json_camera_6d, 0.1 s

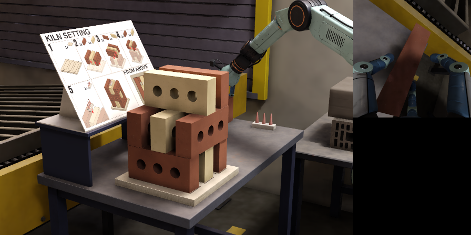R 147 -99 2154, -58 63 51, 47 -25 85, 86, tips 0 -51 147, 44 26 147, -44 26 147. Base. Camera 633, 0 -96 -29
{"arm": {"position": [0.147, -0.099, 2.154], "rotation": [-0.667, -0.730, 0.147, 0.466, -0.255, 0.847], "gripper": 0.086, "thumb": [0.000, -0.051, 0.147], "index": [0.044, 0.026, 0.147], "middle": [-0.044, 0.026, 0.147]}, "base": [0.000, 0.000, 0.000]}

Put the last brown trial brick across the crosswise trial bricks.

{"arm": {"position": [0.140, -0.078, 2.164], "rotation": [-0.665, -0.732, 0.145, 0.467, -0.256, 0.846], "gripper": 0.086, "thumb": [0.000, -0.051, 0.147], "index": [0.043, 0.026, 0.146], "middle": [-0.044, 0.026, 0.147]}, "base": [0.000, 0.000, 0.000]}
